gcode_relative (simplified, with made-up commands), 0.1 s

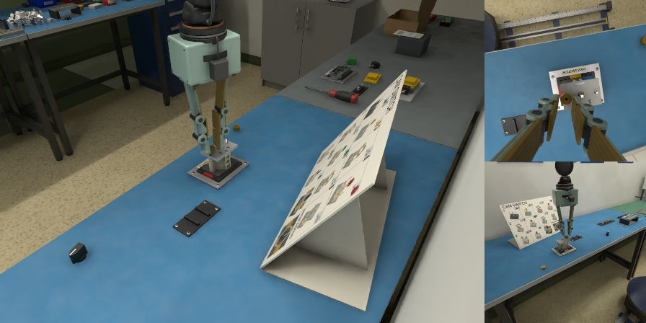R 706 391 112, 0 0 -100, 74 67 0, 25. Base. Camera 865 -277 553, -10 80 -59, 99 12 -1

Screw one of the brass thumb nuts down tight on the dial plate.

G91 G1 X0.8 Y0.8 Z-1.9 A0.1 B-0.2 C8.3 S24.8
